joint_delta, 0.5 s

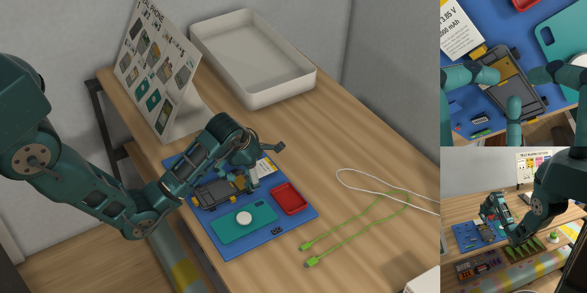R joints 28 20 105 16 -87 160, 490 -182 58, 0 0 -100, -100 5 0, 34, tips 0 -26 136, 22 13 137, -22 13 137. Torso joints 646. Base. Camera -262 -603 1041, 60 38 -70, 49 -87 -5

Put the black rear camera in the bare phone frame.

R675515450602478346501t500500500i501500500m500501500 B500500500
